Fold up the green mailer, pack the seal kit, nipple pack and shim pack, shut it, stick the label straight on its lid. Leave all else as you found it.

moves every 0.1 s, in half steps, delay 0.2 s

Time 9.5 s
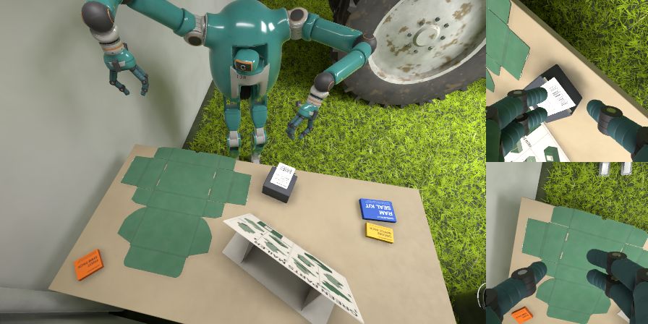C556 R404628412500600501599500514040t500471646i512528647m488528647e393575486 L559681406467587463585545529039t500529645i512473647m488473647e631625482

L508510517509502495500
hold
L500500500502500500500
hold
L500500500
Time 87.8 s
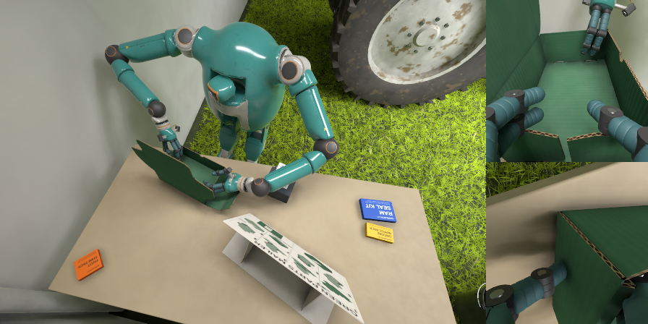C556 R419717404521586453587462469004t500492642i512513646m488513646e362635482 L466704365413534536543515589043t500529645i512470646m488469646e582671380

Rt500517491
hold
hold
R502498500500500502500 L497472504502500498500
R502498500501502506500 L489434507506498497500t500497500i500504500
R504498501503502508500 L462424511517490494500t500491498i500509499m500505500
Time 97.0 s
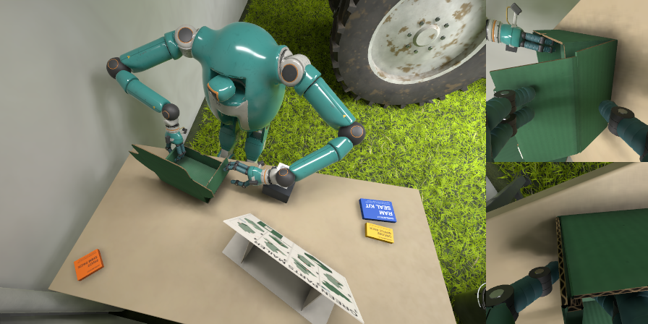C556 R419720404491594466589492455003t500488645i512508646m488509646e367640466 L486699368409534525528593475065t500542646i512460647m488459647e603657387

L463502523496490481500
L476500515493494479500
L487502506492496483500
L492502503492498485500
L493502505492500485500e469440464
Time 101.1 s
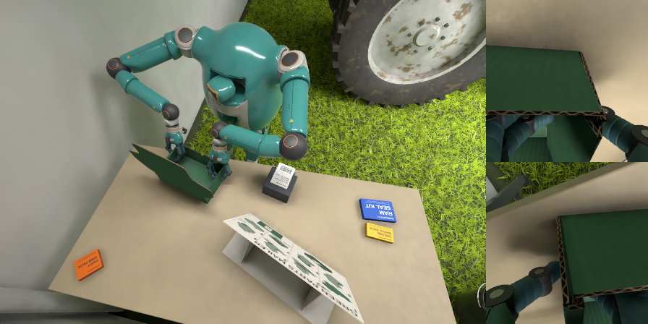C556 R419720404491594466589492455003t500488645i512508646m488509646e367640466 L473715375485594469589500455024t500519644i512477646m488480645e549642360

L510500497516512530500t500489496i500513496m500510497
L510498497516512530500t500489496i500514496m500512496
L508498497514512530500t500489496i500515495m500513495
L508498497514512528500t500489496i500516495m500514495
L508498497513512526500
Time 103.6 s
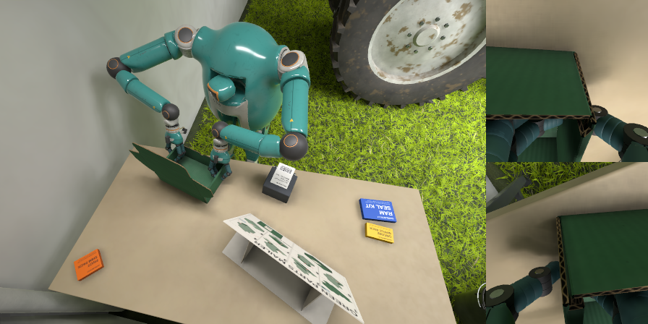C556 R419720405491594466589492455003t500488645i512508646m488509646e367640466 L474715375489594467590495457006t500513644i512490643m488490643e544642360

L504498501514512530500i500513495m500514494
L504496501514512528500
L506496501515512526500
Rm500483492 L506498501515512526500
L506498499513510526500t500484493i500515493m500517493
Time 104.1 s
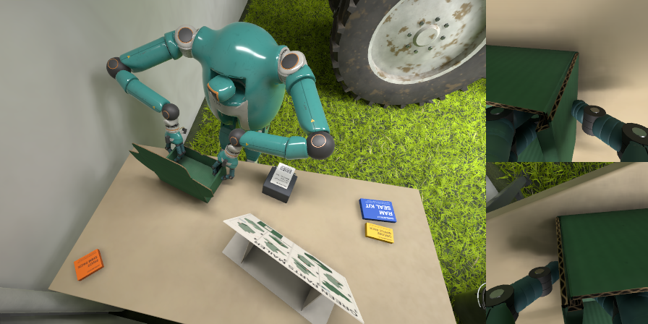C556 R419720405491594466589492455003t500488645i512508646m488509646e367640466 L475715375460590484581527448005t500511643i512488645m488489645e569641362

L506498497513510526500t500489496i500512494m500514494
L504500499508506517500t500492498i500511495m500513494
L502500500t500493498
hold
hold
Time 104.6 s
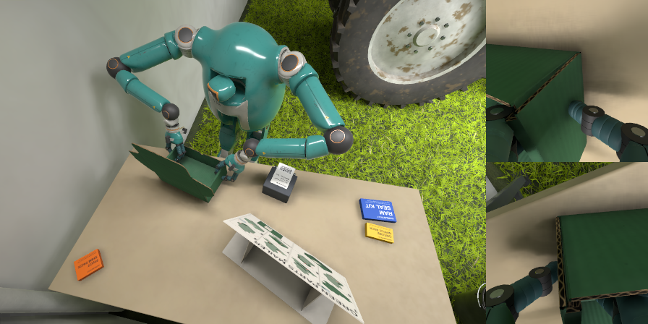C556 R419719404492594466589492455003t500488645i512508646m488509646e367640466 L476714375443582495570546446006t500510642i512487646m488487646e579641365

hold
hold
L500498500
L500496502
L500496502
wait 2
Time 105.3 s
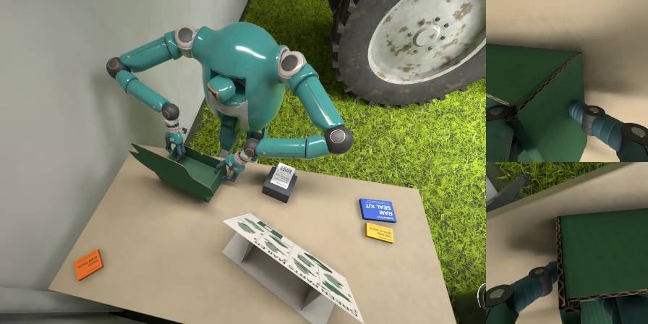C556 R419719404491594466589492455003t500488645i512508646m488509646e367640466 L476714375443582495570546446006t500510642i512487646m488487646e579640365

R500500500t500521489i500484492m500485493 L498500502497496492500
R500498500t500510496i500493497m500493497 L497500504492492483500
R500496500t500499500i500501500m500501500 L496500503489492478500i500513494m500515492
R500494500t500498500i500502500m500502500 L497500504487490476500t500489496i500515493m500517491
R500494500t500498500i500503500m500503500 L497500504487490476500t500486494i500516492m500518490
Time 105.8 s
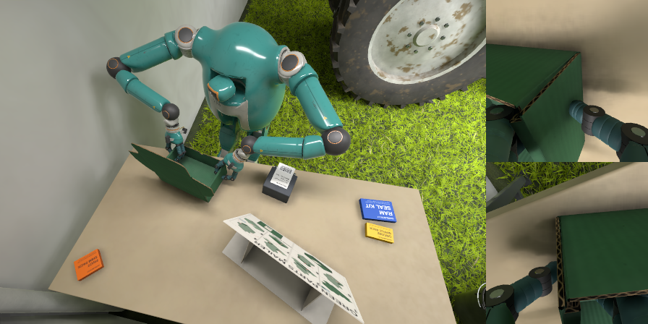C556 R419719405491594466589492455004t500488645i512508646m488509646e367640466 L476714375449585491575540447006t500510643i512487646m488488646e576641364

R500496500t500497500i500503500m500503500 L498502502489490476500t500487495i500514493m500516492e439498486
R500496500i500503500m500503500 L498502502489490476500t500492497i500509495m500512494
R500488500i500504500m500503500 L496502501489490478500i500509496
R500450500i500504500m500503500 L498500502492494487500m500511495
R502412498500502498500t500499500 Lt500489496m500512495
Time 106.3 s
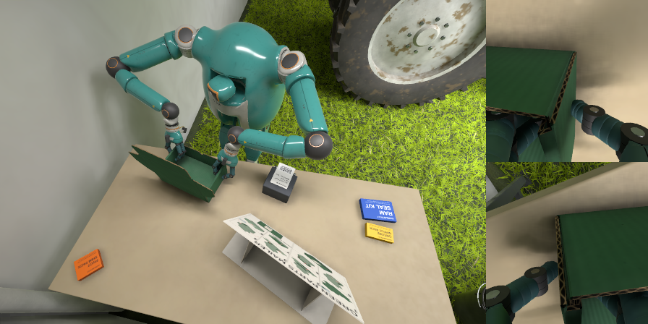C556 R419718405491594466589492455013t500483645i512513646m488514646e367639466 L476714376473593476586513451005t500511644i512489644m488490645e557642360

R509408495503510490500m500502500
R512428489509520479500
R515454480515532466500
R520474472520544456500
R524484471521548452500
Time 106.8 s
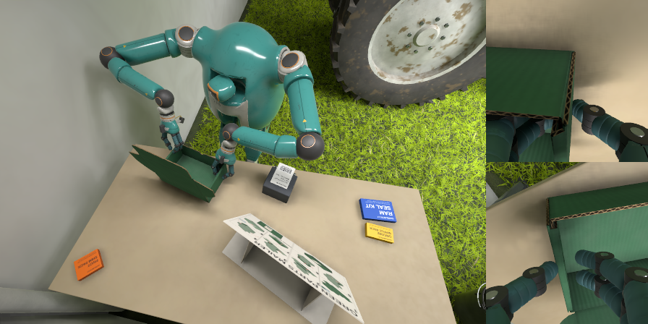C556 R421698403498595470582484445017t500482645i512516646m488517646e365627467 L476714376477593473588508453005t500511644i512489644m488490645e555642360

R524488471521550450500i500501500 L500500500
R522488471521550450500e502512498
R524488471521550450500e502514500
R524488471521550450500
R524490473521548448500
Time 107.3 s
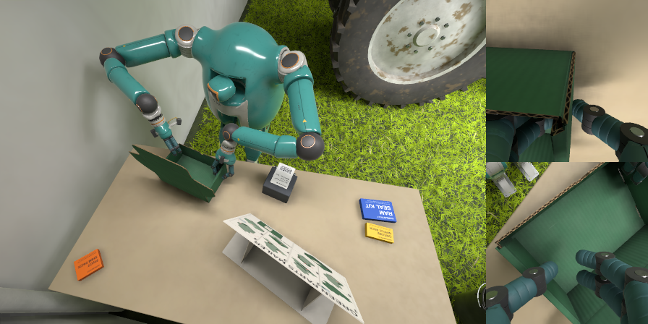C556 R427694396528594482543471414018t500482645i512517646m488517646e366630465 L476714376477593473588508453005t500511644i512489644m488490645e555642360

R524490473521548450500
R524490475521550450500
R526490475519550450500
R526490475519550450500
R526490475521550450500
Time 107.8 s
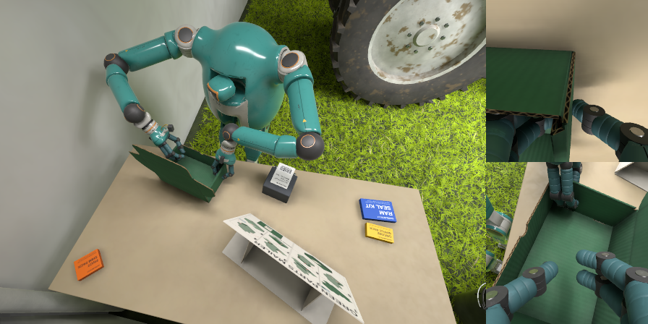C556 R435691388560577479486484402018t500482645i512517646m488517646e366637467 L476714376477593473588508453005t500511644i512489644m488490645e555642360

R526490473521548450500
R530492474519548452500e504528515
R534492472518544456500 Lt500488495i500509497m500513494
R546496470515536464500
R559504466512528471500
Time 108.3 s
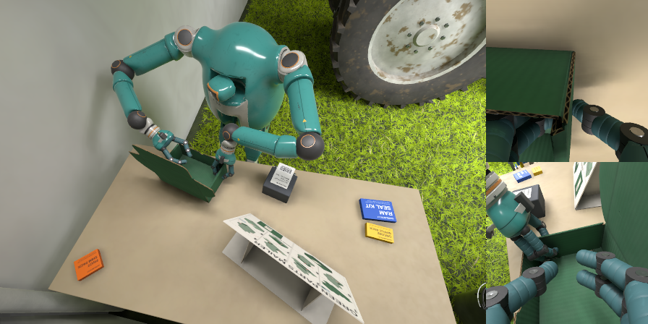C556 R442687380575550458443518420018t500482645i512517646m488517646e367647472 L476714376477593473588508453005t500511644i512489644m488490645e555642360

R574508459507518481500
R585514455503510490500e528484415
R589518453
R580524458500502500500 L500500500500500500500
R554534473
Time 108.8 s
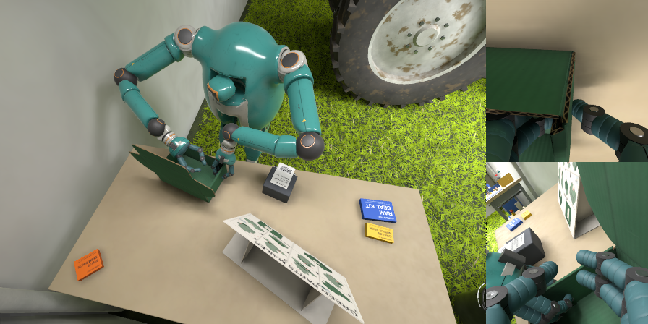C556 R460688370575537445434540437018t500482645i512517646m488517646e372649460 L476714376477593473588508453004t500511644i512489645m488490645e555642360

R524544487
R504546497 L500502502
R500540498 L500506500
R498536498 L500508500
R500538502 L500508500
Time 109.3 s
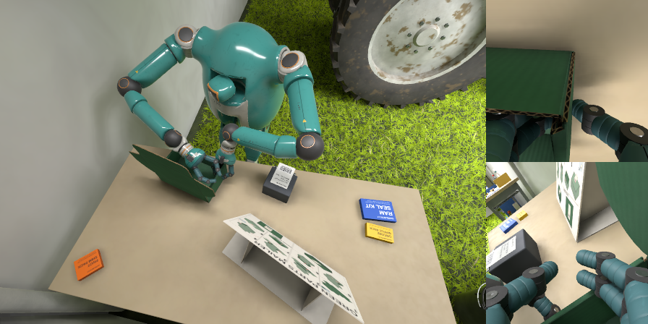C556 R473699363574537444433540438018t500482645i512517646m488516646e381654448 L476715376477594473588508453004t500511644i512489645m488490645e555642360

R501538506m500507503 Lt500485493i500510496m500514493
Rm500511505 Lt500482491i500512495m500516492
Rm500515506 Lt500480490i500514494m500518491
R507532511m500518507
Rm500520507 Lt500481491
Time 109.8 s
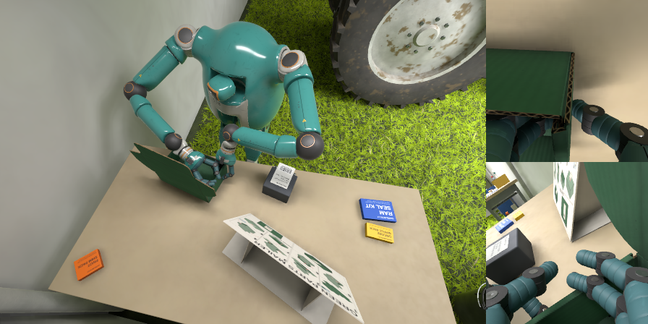C556 R472701362574536442432538437013t500482645i512517646m488506642e382658450 L476715376477593473588508453004t500511644i512490645m488490645e555642360

Rm500522507 Lt500482491
Rm500524507 Lt500486494i500511495m500514493
Rm500526507 Lt500495498i500504499m500505498
R507532509m500528507 Lt500501500i500499500m500499500
Rm500530507
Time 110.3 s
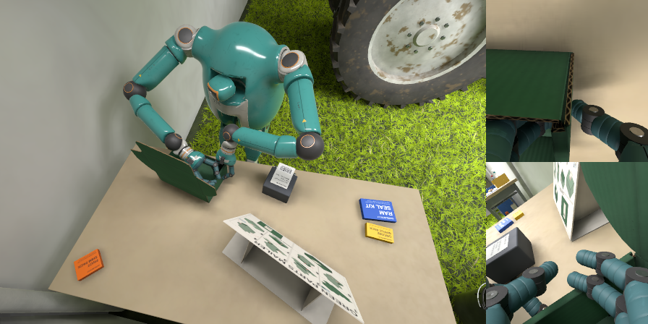C556 R472701362574536443432538437013t500482645i512517646m488507643e382657449 L476716376477593473588508453004t500511644i512490645m488490645e555643360

R505534509m500531507
Rm500532506
Rm500534506
R503534506m500535506 Lt500497499
R503536506m500536506
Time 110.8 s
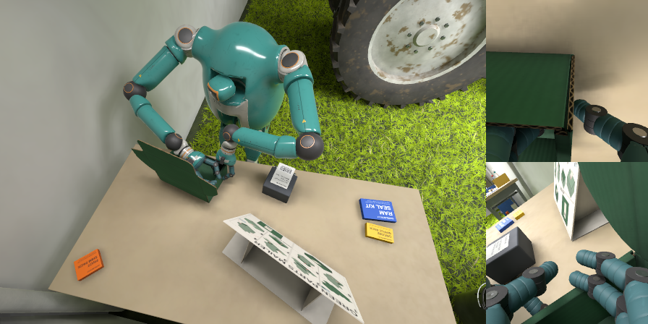C556 R472701362574536443432538437014t500482645i512517646m488510645e382658449 L476716376477593473588508453008t500513644i512488645m488489645e555643360

Rm500537505
Rm500539505 Lt500496499
Rm500540505
Rm500541505 Lt500495498
R501534504m500542504 Lt500500498i500496500m500496500
R501518504m500543504 L496496497t500504499i500493501m500493501
R501500506m500544504 L496492497t500506500m500493501
R500482502 L499490496t500506501i500495501m500495501
R500470500 L501490496m500497501
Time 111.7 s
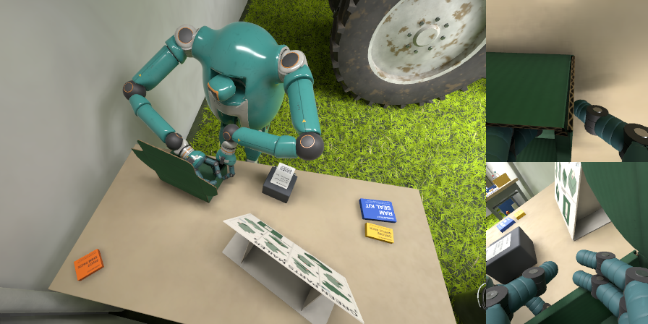C556 R473700363574536444433539437017t500482645i512517646m488515646e381656448 L476716376477594473588508453012t500515644i512485645m488486645e555643360

R500462500m500519499 L500492498t500502502
R495456505m500495500 L500488500t500506501i500494500m500494500
R469460522m500472499 L500468500t500508500i500491500m500491500
R439464536m500468497 L500448500t500507500
R421468544m500476497 L500438500
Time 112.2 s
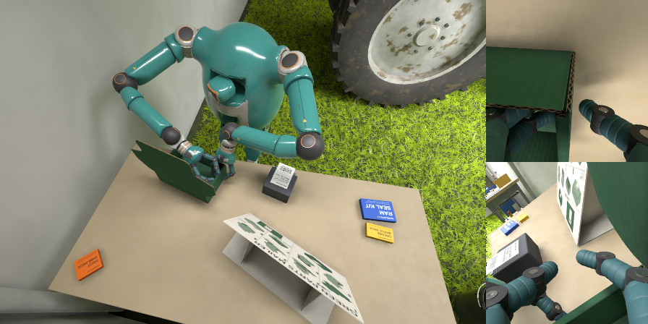C556 R472691363574537444433540438035t500482645i512517646m488551650e378643445 L476712376476593473588508452025t500522645i512480646m488480646e555641359

R419468544 L500436502
R422468542m500495499 L502436500
R422470540 L502438498
R420470540 L500436498e500450498
R426472539 L498440500
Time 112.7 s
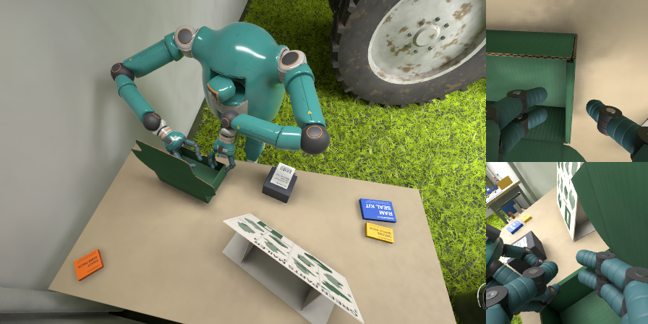C556 R452681374574537444433540438019t500482645i512517646m488518647e368646468 L476695376476593473588509453039t500528645i512472646m488472646e556630358

R454482524 L498464502
hold
hold
hold
hold
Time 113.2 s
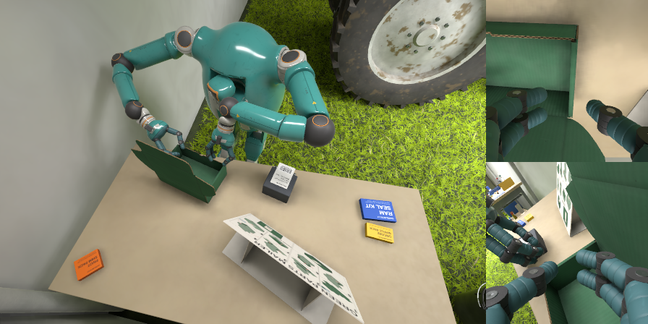C556 R437675382574537444433540438018t500482645i512517646m488518647e364645482 L476683376476593473588508452039t500528645i512472646m488472646e556622358

L500502500
hold
R498504500 L500504498
hold
hold
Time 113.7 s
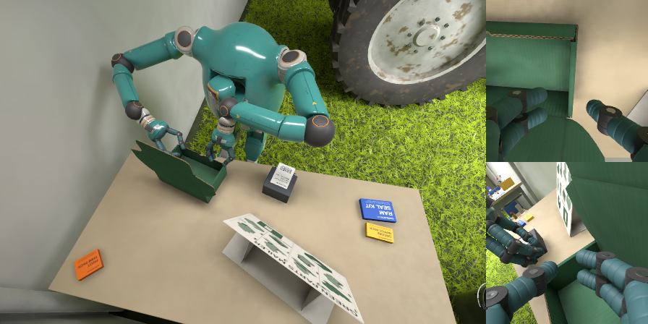C556 R437675381574537444433540438018t500482645i512517646m488518647e364645482 L476683376476593473588508452039t500528645i512472646m488472646e556622358

hold
R509502521490474513500t500491501i500509501m500508500e501500496 L501502492503502496500t500509500i500492500m500491500
R518502545478450527500t500482501i500517501m500517500 L502500484505502493500t500518500i500483500m500483500
R521500551473440533500t500476500i500524500m500524500 L502498482507502493500t500524500i500476500m500476500
R521502551475440533500t500473500i500527500m500527500 L502500484509504495500t500524500i500473500m500474500
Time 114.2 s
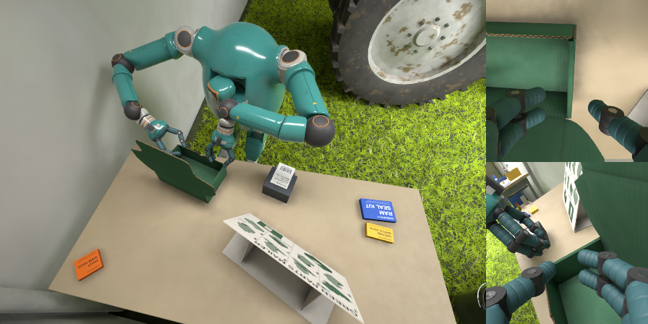C556 R438676385578539452439532428027t500478646i512522647m488522647e364645482 L476684375478594474587507452048t500533645i512468646m488468646e556622358

R518500543473440533500t500474499i500528499m500527499 L502500482507504495500t500526500i500475500m500475500
R514500534473440533500t500475499i500526499m500524499 L504500482507504493500i500480500m500480500
R509500525475440533500m500517499 L502498482507504493500t500510500m500488499
R508500519475440533500t500492500e510478443 L502498482507504493500t500506499
R506500513475440533500t500496500i500503500m500504500e512474441 L502500482507502493500t500505500m500498500
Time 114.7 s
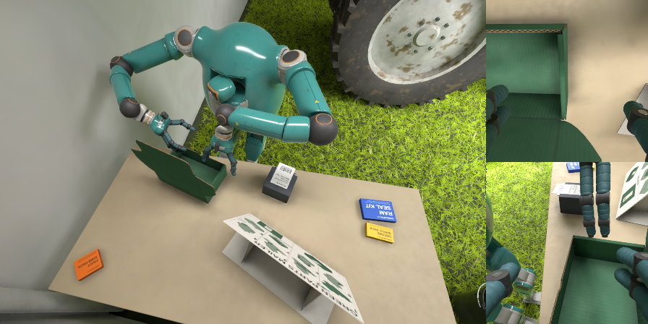C556 R443676397581557486485497401106t500438646i512561647m488560647e365644475 L477683370483597482586506450121t500569646i512431647m488431647e558620358

R505500511475442533500e514476443 L502500482507502493500t500502500
R506500513474442531500t500499500e515476446 L502498484507504493500
R506500513474440531500e517474450 L502498484507504493500
R504500513475440533500 L502498482505502493500
R506498513475442533500 L502498482505502495500
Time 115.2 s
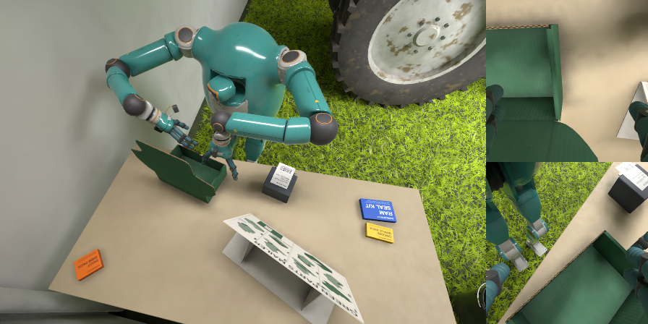C556 R444676402561578510543478413118t500432645i512567646m488567647e369638460 L478683366489599489585503447126t500573646i512428647m488427647e557619358

R506502515473442533500 L502502484507504493500
R506500515473440533500 L502500484507504493500
R506500517475442533500 L500498482507504493500
R508500517475442533500 L502498482507502493500
R506502517473442533500 L502500482507502493500
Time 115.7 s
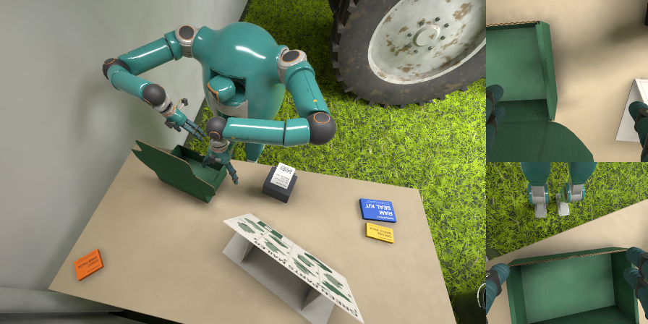C556 R445676406526596513588482457118t500432646i512567647m488567647e374631448 L478682361495600495583501445126t500573646i512428647m488428647e556619358

R506502515476444529500 L502500484505504495500
R503500508485466518500 L501500492503502496500
hold
L500500500
hold
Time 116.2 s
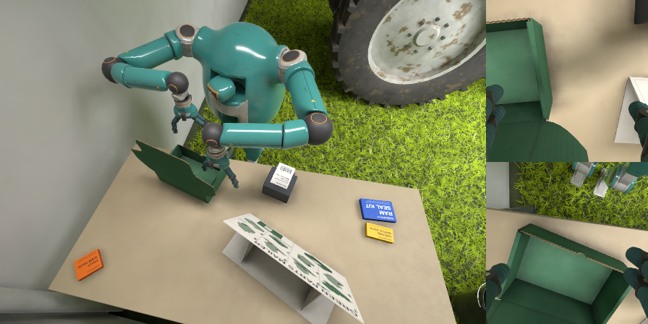C556 R446677409500600499600500500118t500432646i512567647m488567647e379626441 L479682357500600500582500443126t500573646i512428647m488428647e554619358

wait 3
R500498502 L500500498
hold
R500500500
hold
hold
B501501501
B501503504
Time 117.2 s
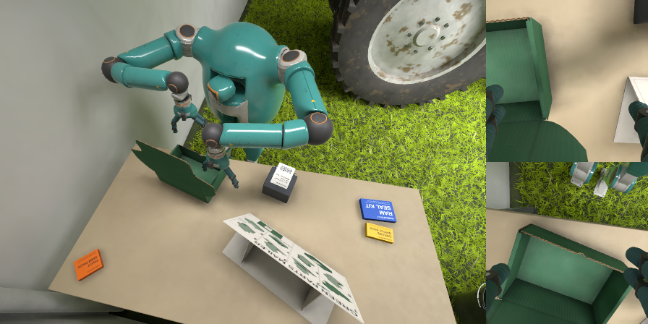C556 R446676409500600500600500500118t500432646i512567647m488567647e379626441 L479682357500600500582500443126t500573646i512428647m488428647e554619358

L500500500 B501506507
B502510510
B503514514
B503517518
B503520521
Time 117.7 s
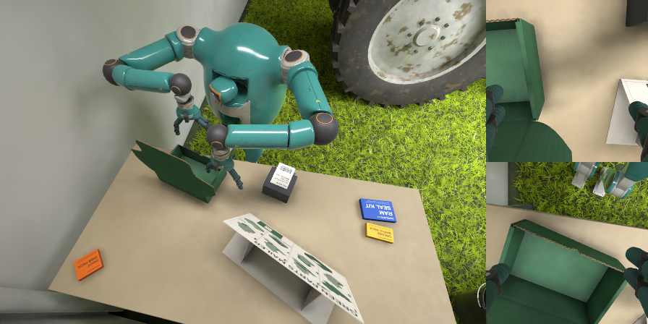C556 R450676406500600499600500502118t500432646i512567647m488567647e381626437 L484682355500600500583500445126t500573646i512428647m488428647e558619357

B504523523
B504526526
B504528529
B505530532
B505533534
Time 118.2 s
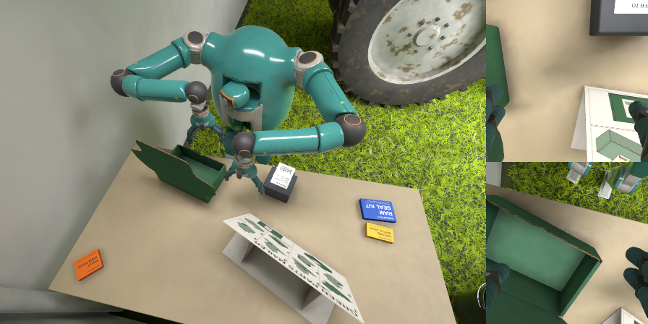C556 R466676394500600500599500511118t500432646i512567647m488567647e394626421 L504682347500600500588500452126t500573646i512428647m488428647e576619356

B506535535
B506536537
B506537538
B505538539
B505538540
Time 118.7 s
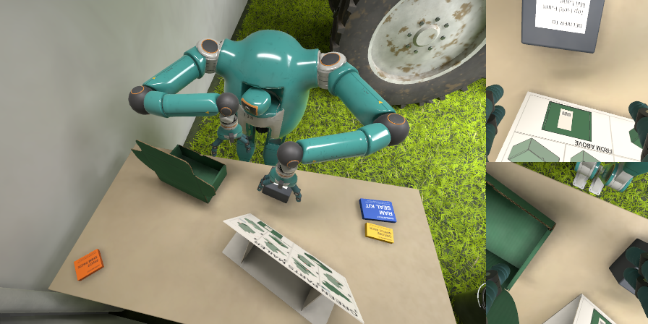C556 R492677380500600500597500524118t500432646i512567647m488567647e417626398 L537682338500600500594500465126t500573646i512428647m488428647e606619357

B506539541
B506539540
B506539540
B506538539
B506537538
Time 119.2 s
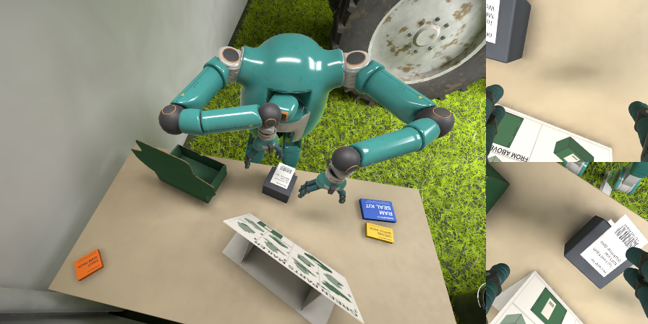C556 R524677369500600500592500539118t500432646i512567647m488567647e447626375 L575682334500600500598500479126t500573646i512428647m488428647e640619363

B506536537
B505534536
B505532534
B505530531
B505528529
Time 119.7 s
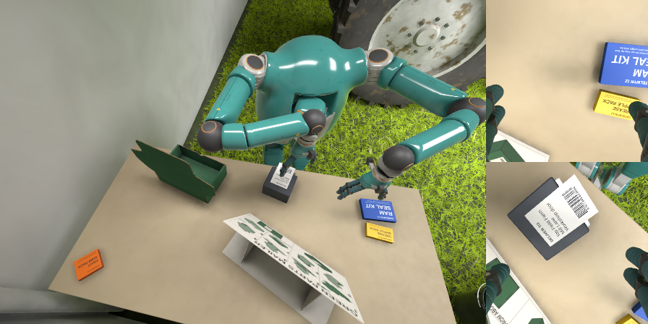C556 R555677363500600500586500551118t500432646i512567647m488567647e478626357 L610682336500600500600500493126t500573646i512428647m488428647e671619374

B504526526
B504523523
B503520521
B503516518
B502513514
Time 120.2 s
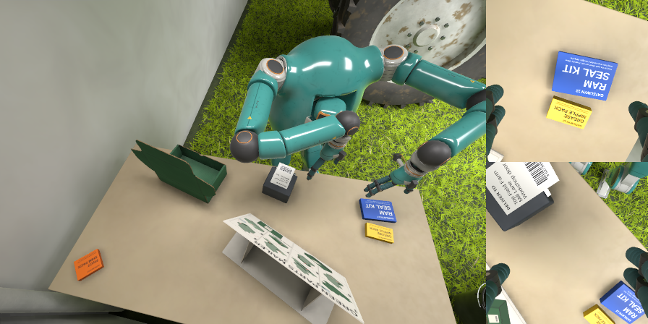C556 R580676361500600500580500560118t500432646i512567647m488567647e507626346 L637682340500600500600500504126t500573646i512428647m488428647e696619386

B502510510
B501507507
hold
hold
hold
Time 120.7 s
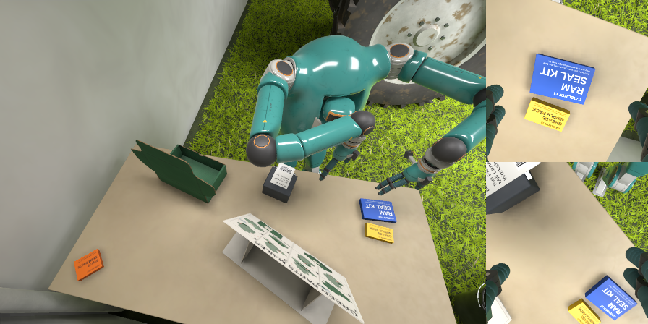C556 R588676361500600500577500563118t500432646i512567647m488567647e515626343 L646682342500600500600500508126t500573646i512428647m488428647e703619390

hold
hold
L490522466500514500500
L477546434500528500500
L470556421502532500500
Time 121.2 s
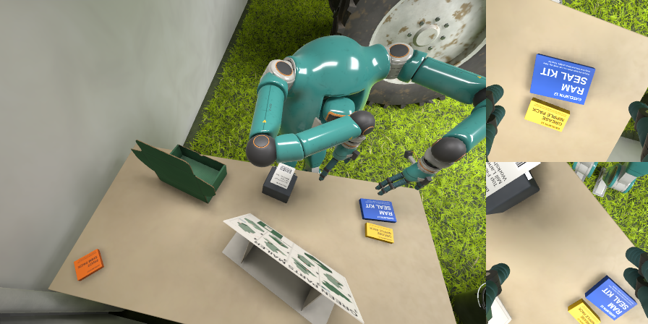C556 R587676361500600500578500563118t500432646i512567647m488567647e515626344 L645682341500600500600500507126t500573646i512428647m488428647e703619390

L472554420500532500500
L474552422498532500500
L475550428498530500500
L484530455500520500500
L496510483
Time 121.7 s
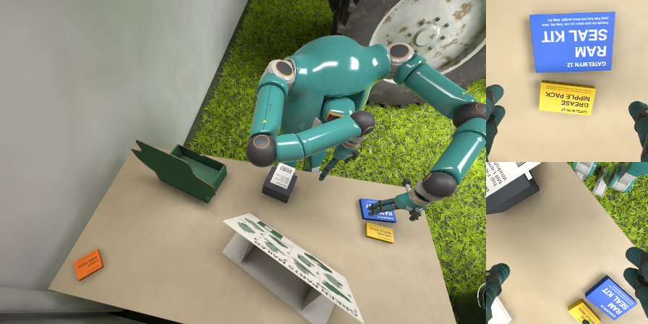C556 R587676361500600500578500563118t500432646i512567647m488567647e515626343 L637698318500600501597500474126t500573646i512428647m488428647e683630377

hold
L502500500
hold
hold
L498500500
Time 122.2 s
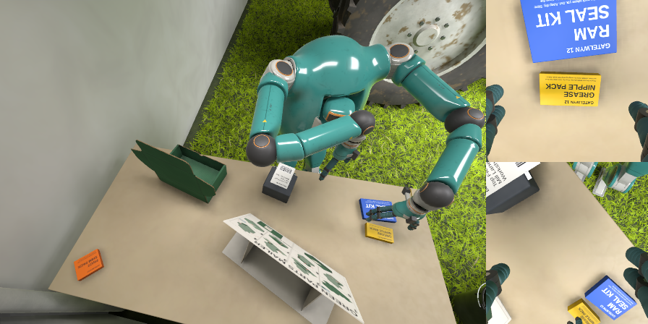C556 R587676361500600500578500563118t500432646i512567647m488567647e515626344 L636699316500600500596500471126t500573646i512428647m488428647e681631376

hold
L498500500
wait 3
L502538488500498500500t500496500i500504500m500505500
L505574476500496500500
L502578482t500498500i500499500m500499500
